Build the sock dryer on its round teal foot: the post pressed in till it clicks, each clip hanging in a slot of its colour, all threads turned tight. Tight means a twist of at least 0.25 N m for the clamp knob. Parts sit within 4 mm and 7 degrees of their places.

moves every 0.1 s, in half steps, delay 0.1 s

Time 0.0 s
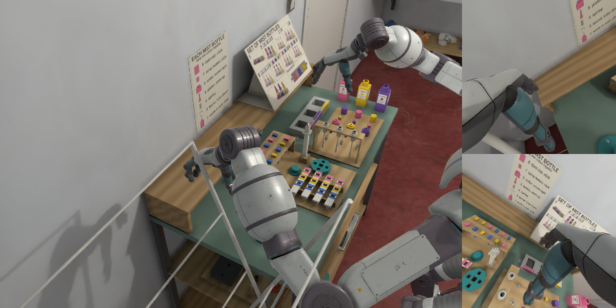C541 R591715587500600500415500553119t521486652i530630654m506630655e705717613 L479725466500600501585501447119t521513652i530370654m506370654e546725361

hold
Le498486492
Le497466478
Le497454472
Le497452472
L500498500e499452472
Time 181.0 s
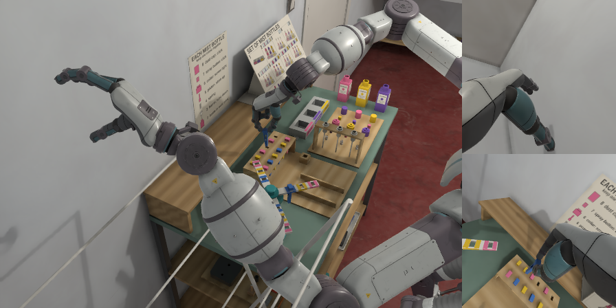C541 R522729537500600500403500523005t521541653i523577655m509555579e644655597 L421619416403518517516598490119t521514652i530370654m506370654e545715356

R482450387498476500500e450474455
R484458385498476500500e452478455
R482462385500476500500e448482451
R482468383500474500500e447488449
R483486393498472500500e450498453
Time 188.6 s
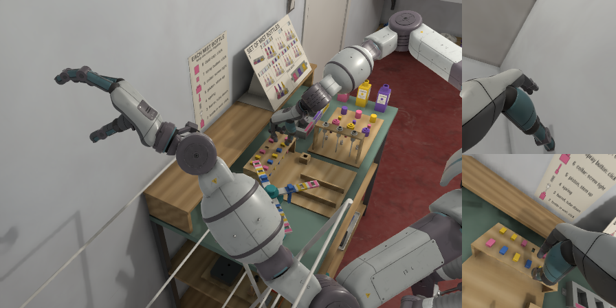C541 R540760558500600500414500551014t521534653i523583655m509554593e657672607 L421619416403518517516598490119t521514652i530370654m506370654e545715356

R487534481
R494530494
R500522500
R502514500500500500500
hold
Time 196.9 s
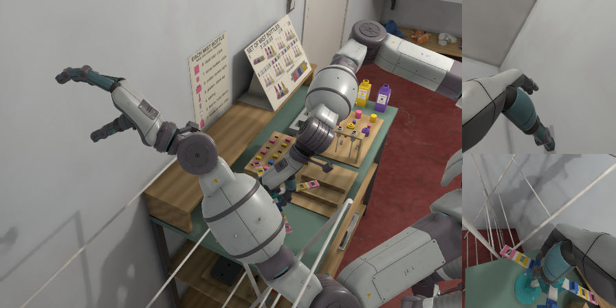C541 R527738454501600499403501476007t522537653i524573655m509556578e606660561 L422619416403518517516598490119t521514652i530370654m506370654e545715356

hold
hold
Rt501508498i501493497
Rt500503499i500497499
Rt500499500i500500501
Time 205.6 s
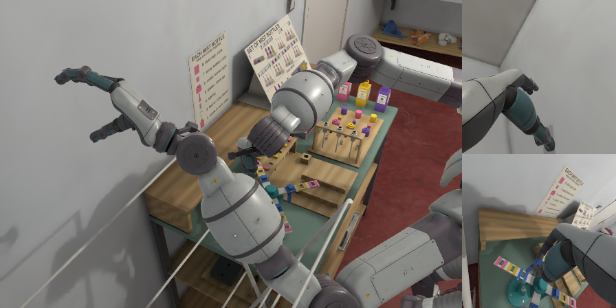C541 R506720469501600500474501597005t521541652i524578654m509556579e592656525 L421619416403518517516598490119t521514652i530370654m506370654e545715356

hold
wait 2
R500502498
R500504494
R501504490
R501504490
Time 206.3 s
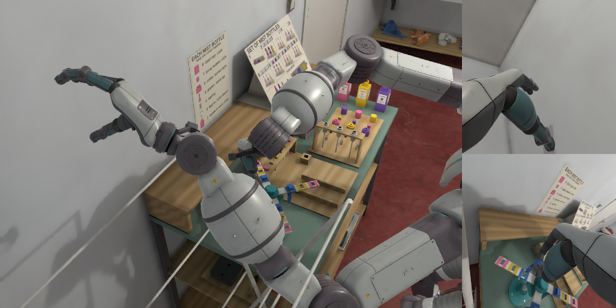C541 R506721468501600500474501596005t521541652i524578654m509556579e592656525 L421619416403518517516598490119t521514652i530370654m506370654e545715356

R501504490
R501506490
R500508494t502508498i501491498
R500510500
R502510502
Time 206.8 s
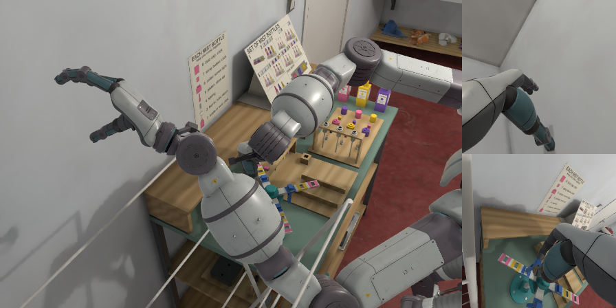C541 R506722466501600500474501597005t521541652i523577654m509556579e591657523 L421619416403518517516598490119t521514652i530370654m506370654e545715356

R502510502
R500508500
hold
hold
hold
hold
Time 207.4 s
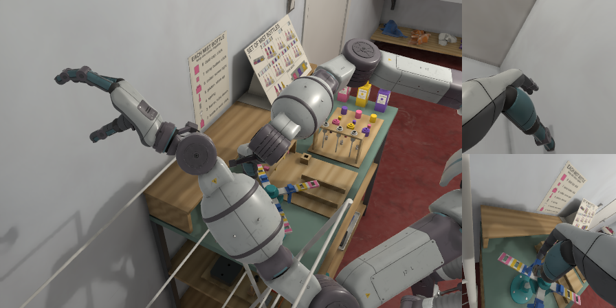C541 R506724466501600500474501597005t522541653i523577654m509556579e591658524 L421619416403518517516598490119t521514652i530370654m506370654e545715356

R500520500e498504498
R502542500
R502554498e492542504
R500554500e491558510
R500546500e494544506
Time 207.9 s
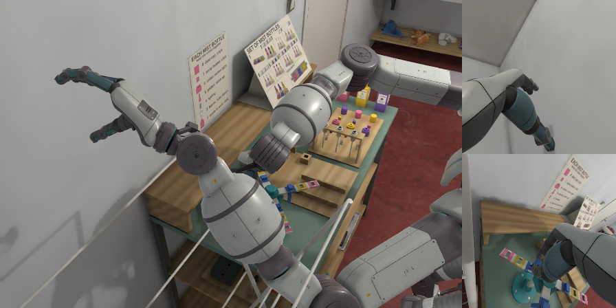C541 R507733466501600500474501596005t522541653i523577654m509556579e590663524 L421619416403518517516598490119t521514652i530370654m506370654e545715356

R502534500e494528500
R500514500500500500500
R502510498
hold
R500502500
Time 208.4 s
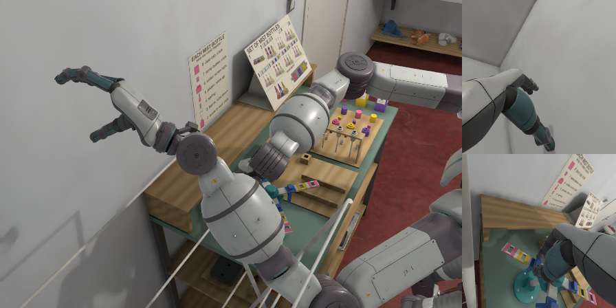C541 R507739466501600500474501597005t522541653i523577654m509556579e589670525 L421619416403518517516598490119t521514652i530370654m506370654e545715356

hold
hold
Rt501506499i501494498
Rt500502500i500498500
Rt500500499i500501500
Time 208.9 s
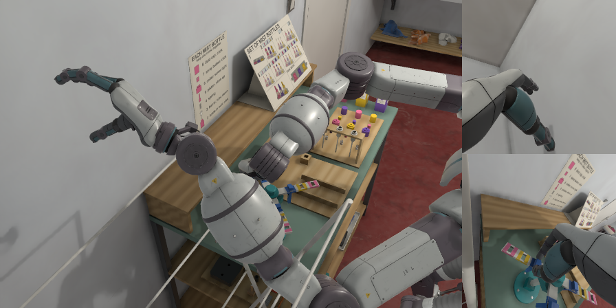C541 R507739466501600500474501597006t522540653i524577654m509556579e589670525 L421619416403518517516598490119t521514652i530370654m506370654e545715356

Rt500500499
Rt500499500i500501500
Rt500499500
R500496500t500499500i500501500
R500476500
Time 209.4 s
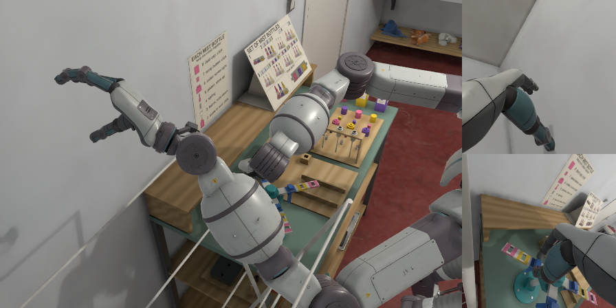C541 R507739466501600500474501597009t521539653i523579655m509556579e589670525 L421619416403518517516598490119t521514652i530370654m506370654e545715356

R502456506500498500500t501498500i500501500m500499502
R516454539500484500500t500496501i499502500m500499507e521466557
R532466576500470500500t500496501m500498509e539460604
R541482604498468500500i500502500m500497506e551472629
R544500612498474500500t500498500i500501500m500499505e558484627
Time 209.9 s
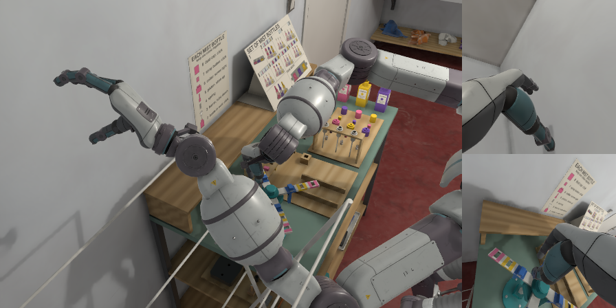C541 R511730477501600500460500592013t521535653i523582655m509554587e593663536 L421619415403518517516598490119t521514652i530370654m506370654e545715356

R544518612498478500500e562498621
R541520608500482500500e566502614
R543524606500482498500m499501502e569504604
R545530606500482498500e575512602
R543528608498484500500m500501502e579512596
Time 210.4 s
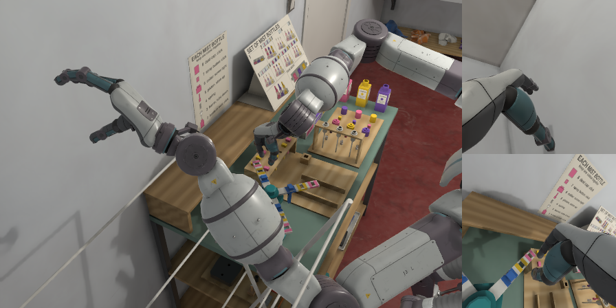C541 R523735507501600500443500582014t521533653i523583655m509553591e610662568 L421619416403518517516598490119t521514652i530370654m506370654e545715356

R543534606498486500500e581518590
R543536606500484500500e586520585
R541534604500482500500e590518579
R541536604500484500500e590518571
R545544602500484500500e597526569
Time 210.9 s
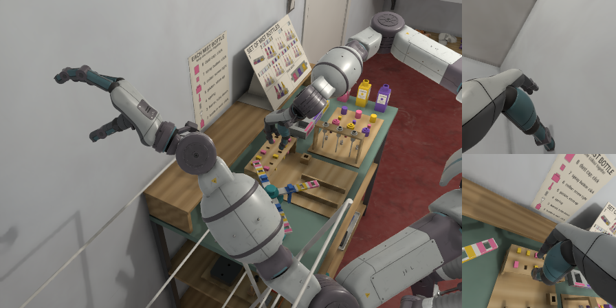C541 R534744536500600500431500572015t521533653i523583655m509554592e633666592 L421619416403518517516598490119t521514652i530370654m506370654e545715356

R541542602498482500500e597524561
R539544598498480500500e597524555
R534542582500480500500e582526542
R527536563500480500500e565522529
R516524543500484502500e549514521
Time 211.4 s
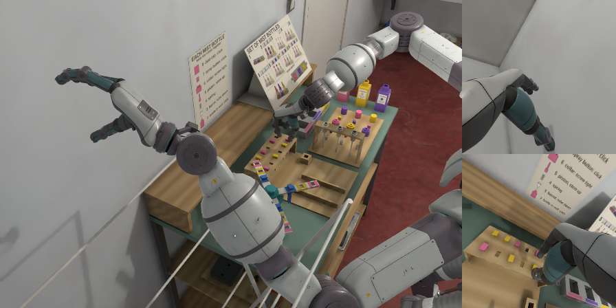C541 R544755561501600500419500558015t521533653i523583655m509554592e658673608 L421619416403518517516598490119t521514652i530370654m506370654e545715356

R511522527500486502500e533514514
R505516514500490500500e522508509
R502508508500494500500
R500502502
R502504500
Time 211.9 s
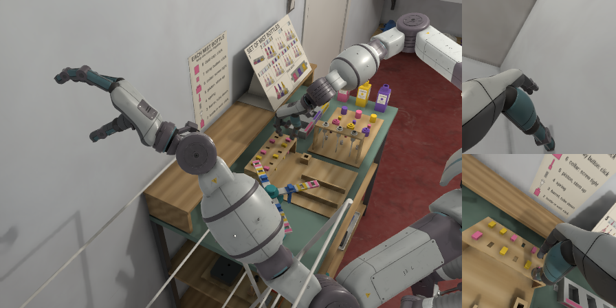C541 R546760566500600500413500550015t521533653i523583655m509554592e666676611 L421619416403518517516598490119t521514652i530370654m506370654e545715356

hold
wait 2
R493514488
R485528479
R487534483
R492528494
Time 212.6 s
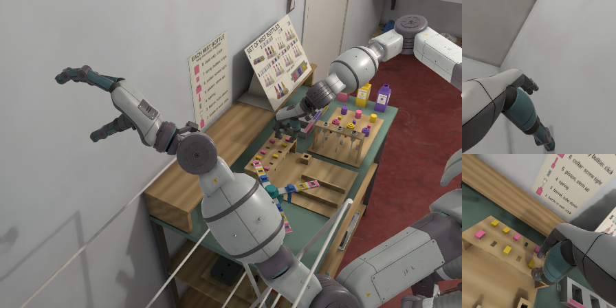C541 R545763564500600500413500550015t521533653i523583655m509554592e663678610 L421619416403518517516598490119t521514652i530370654m506370654e545715356

R500522500
R502514500e498502500
hold
hold
hold
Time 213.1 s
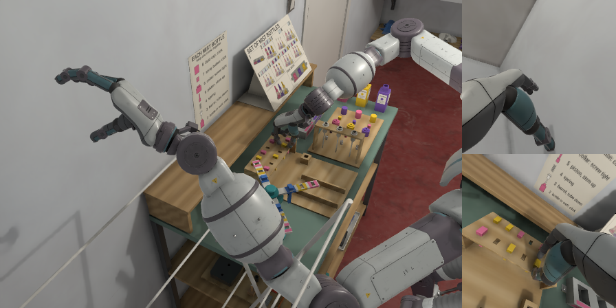C541 R544768563500600500413500550015t521533653i523583655m509554592e662680610 L421619416403518517516598490119t521514652i530370654m506370654e545715356

Rt500503500i500497500
Rt500505500i500496500
Ri500495500
Rt500504500i501495500
Rt500504500i501495500
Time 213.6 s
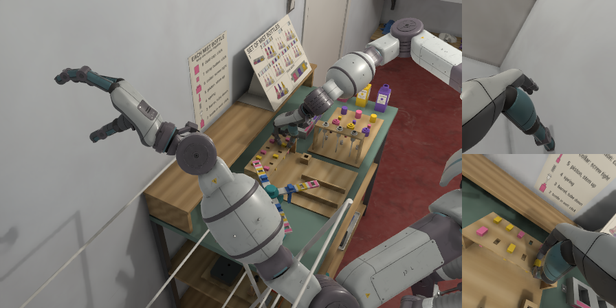C541 R544768563500600500413500550009t521537653i523579655m509554593e662680610 L421619416403518517516598490119t521514652i530370654m506370654e545715356

Rt500499500i500499500
Rt500503499i500496499m500500499
Rt501508498i501492498m500500496
Rt501511497i502490497
Rm500500496
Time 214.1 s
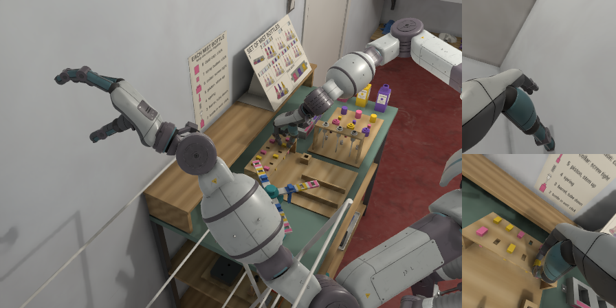C541 R544768563500600500413500550006t521539653i524576655m509554591e662680610 L421619416403518517516598490119t521514652i530370654m506370654e545715356

Rt501511497i501490497m500500496
Ri501490497m500500496
Rm500500496
Rm500500496
hold
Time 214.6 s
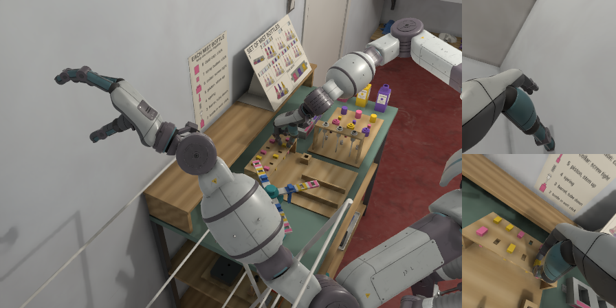C541 R544768563500600500413500550005t521539653i524576655m509554584e662680610 L421619416403518517516598490119t521514652i530370654m506370654e545715356

R500488500m500500496
R500466500
R500440500e508468500
R500422500t502511497m500501499e512456501
R500424500e508460498
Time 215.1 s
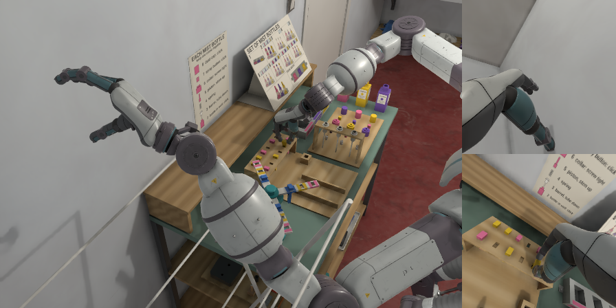C541 R544761563500600500413500550005t521539653i524576655m509555579e663677610 L421619416403518517516598490119t521514652i530370654m506370654e545715356

R500448500e508474500
R496462494500492498500e502480498
R489452481500482500500e504474498
R478444457500474500500e486474491
R468438430500470500500e465470482
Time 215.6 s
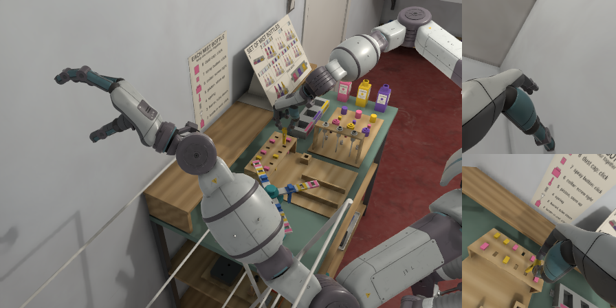C541 R543747562500600501411500546006t521540653i524576655m509555579e665668610 L421619416403518517516598490119t521514652i530370654m506370654e545715356

R458438412500468498500e449470473
R451438403498472500500e442464467
R451448401498474500500
R453452401500476500500
R453456401500476500500e432476454
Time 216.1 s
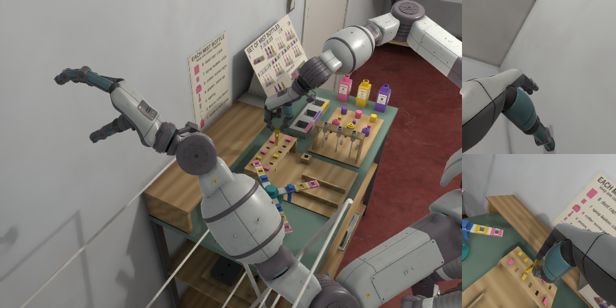C541 R532729538501600501402501519006t521540653i524576655m509555579e651660602 L421619416403518517516598490119t521514652i530370654m506370654e545715356

R451460399498476500500e434476453
R451464397498474500500e432488450
R451468397498474502500e435490449
R455480406498472502500
R462490420500472500500t503510497
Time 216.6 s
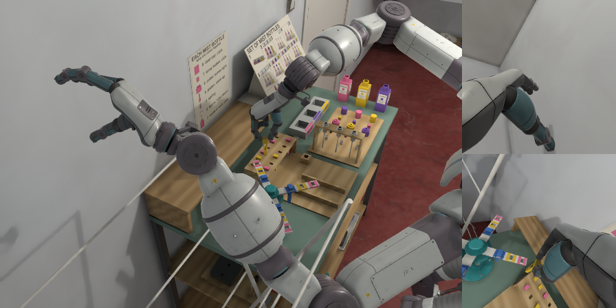C541 R519719511501600500400501495006t521540653i524576655m509555579e632655588 L421619416403518517516598490119t521514652i530370654m506370654e545715356

R471502442500476500500
R480510465498480502500
R491514482498484502500
R498512492498488500500e496508498
R500504496
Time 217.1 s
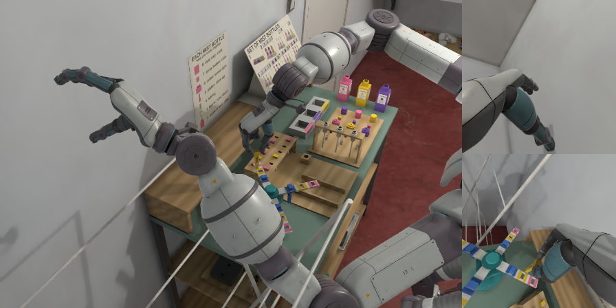C541 R512719497501600501403501476006t522539653i524576655m509555579e622659581 L421619416403518517516598490119t521514652i530370654m506370654e545715356

R500502498
R498498500500500502500
hold
hold
hold
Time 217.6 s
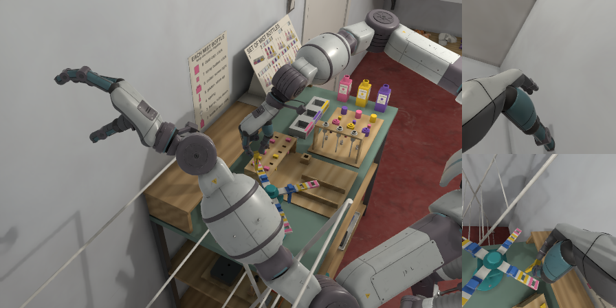C541 R512720496500600500404501472006t522539653i524576655m509555579e622659581 L421619416403518517516598490119t521514652i530370654m506370654e545715356

R504502500
R508504500
R510504503
R510504505
R508504504
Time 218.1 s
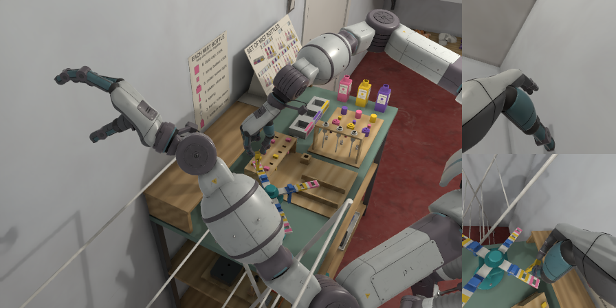C541 R513721496500600500404500472006t522539653i524576655m509555579e623659582 L421619416403518517516598490119t521514652i530370654m506370654e545715356

R508504504
R508504504
R508506502
R504508502
R500508502
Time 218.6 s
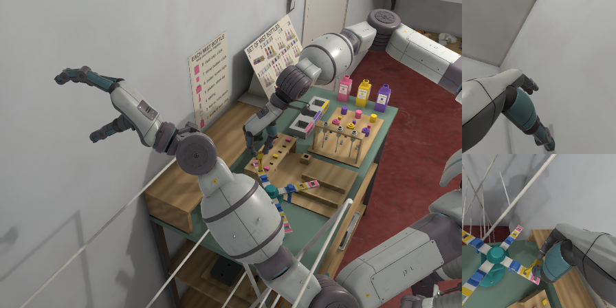C541 R516722497500600500404500472006t522539653i524576655m509555579e625660584 L421619416403518517516598490119t521514652i530370654m506370654e545715356

R498510502
R500510500
R500508500
R500502500
hold
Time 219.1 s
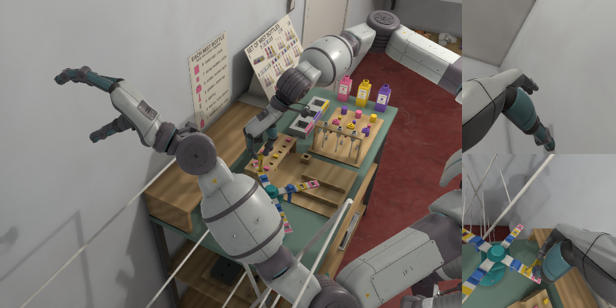C541 R516724498500600500404500472006t522539653i524576655m509555579e625661584 L421619416403518517516598490119t521514652i530370654m506370654e545715356

hold
hold
R500522500
R502542500
R502556500e496522502
R500552500
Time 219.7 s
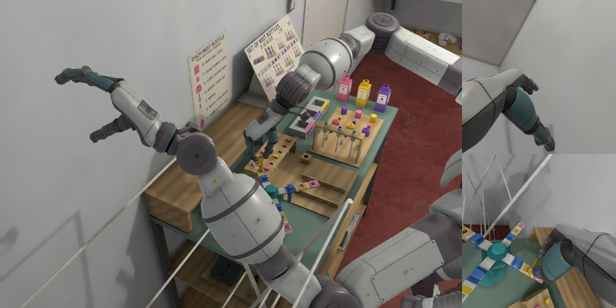C541 R516729497501600500404501472006t522539653i524576655m509556579e624664584 L421619416403518517516598490119t521514652i530370654m506370654e545715356

R502544500
R502532500
R500518500
R500512500
hold
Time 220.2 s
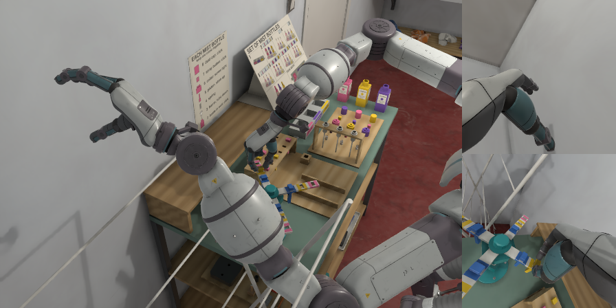C541 R516738498500600500404500472006t522539653i524576655m509556579e623669585 L421619416403518517516598490119t521514652i530370654m506370654e545715356

hold
R500500500
hold
Rt501508498i501492498
Rt500503499i500497499
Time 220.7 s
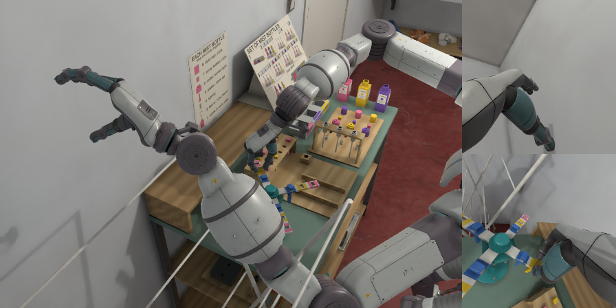C541 R516739498500600500404500472006t522539653i524576655m509555579e623669585 L421619416403518517516598490119t521514652i530370654m506370654e545715356

Rt500499500i500501500
hold
Rt500499500i500501500
hold
Rt501498500i500502500
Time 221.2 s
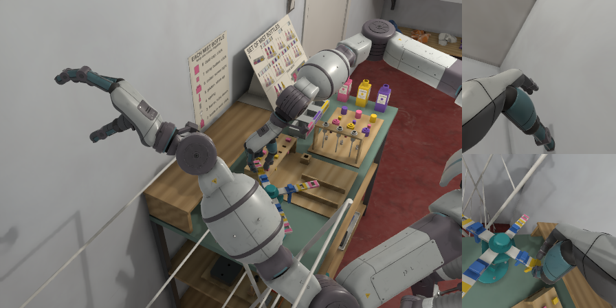C541 R516739498500600500404500472009t522537653i524578655m509556579e623669585 L421619416403518517516598490119t521514652i530370654m506370654e545715356

hold
Rt500498500i499502500m500500501
Rt499499500i499502500m500499507
R500496500m500500507
R500476500i500501500m500500504
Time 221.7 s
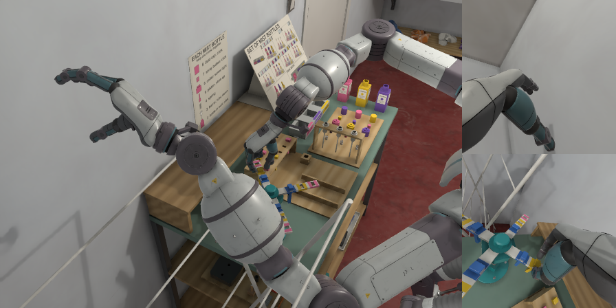C541 R516739498500600500404500472012t522535653i523581655m509555583e623669585 L421619416403518517516598490119t521514652i530370654m506370654e545715356

R504458506500504500500t500498501i500502500m500498505e508468500
R518466541500526500500m500498505
R532488578500548500500t500499500m500499505
R541520600500550500500e556494545
R543536606500542500500m499501502e560504547
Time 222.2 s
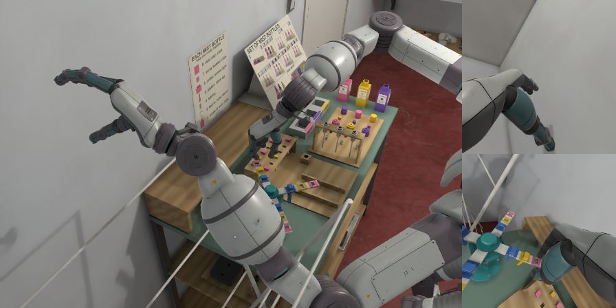C541 R520734508500600500400500494014t522534653i523583655m509553590e629664588 L421619416403518517516598490119t521514652i530370654m506370654e545715356

R543550606502536498500m499501502e556522545
R541556602502532498500e556528543
R539560596502532500500e554528539
R537560592502532500500e545530530
R532562578500532500500e535532524
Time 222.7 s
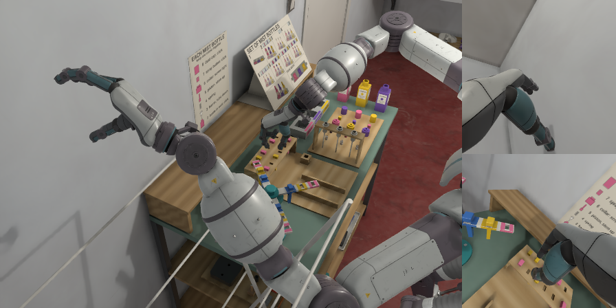C541 R530746534500600500403500524014t522534653i523583655m508554592e645669600 L421619416403518517516598490119t521514652i530370654m506370654e545715356

R525552561500530500500e523526515
R514538539502524500500
R509528520502518498500
R506520508502512498500
R502510504502508500500
